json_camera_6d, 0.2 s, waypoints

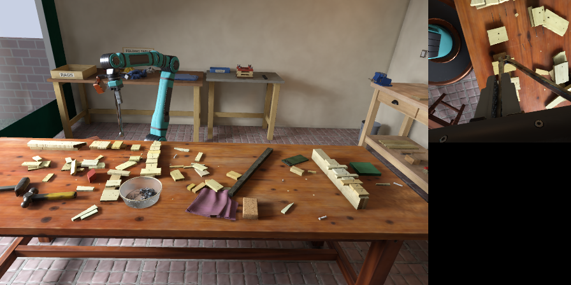R -543 -238 1552, 12 93 35, 3 34 -94, 7. Base. Camera 1543, 4 -90 -44
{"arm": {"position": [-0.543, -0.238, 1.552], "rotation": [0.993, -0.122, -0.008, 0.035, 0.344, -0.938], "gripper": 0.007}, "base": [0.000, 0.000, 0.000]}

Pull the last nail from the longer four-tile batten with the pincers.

{"arm": {"position": [-0.622, -0.242, 1.550], "rotation": [0.992, -0.125, 0.000, 0.043, 0.345, -0.937], "gripper": 0.000}, "base": [0.000, 0.000, 0.000]}
